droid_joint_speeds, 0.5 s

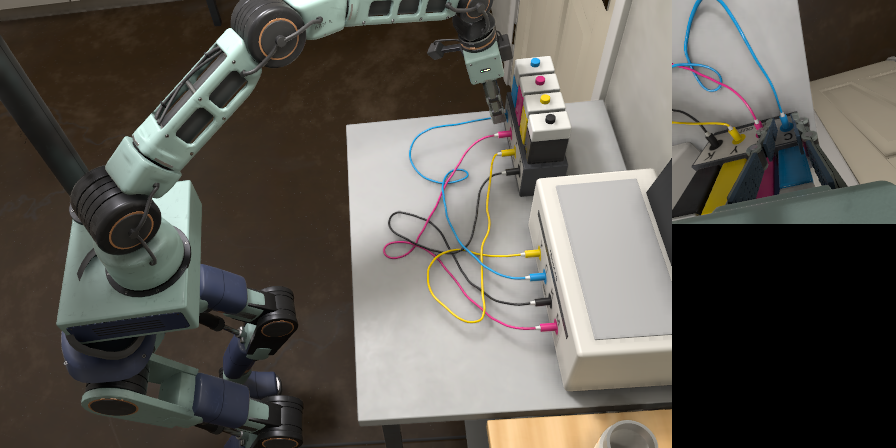R joints -32 58 -16 54 9 57 25, 695 277 877, 24 -1 -97, 7 100 1, 28. Torso joints 300. Camera 413 -670 1902, -5 58 -82, 99 -9 -12

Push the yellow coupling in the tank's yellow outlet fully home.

[0.13, -0.21, -0.04, 0.36, 0.07, -0.12, -0.25, 0.80, 0.001]
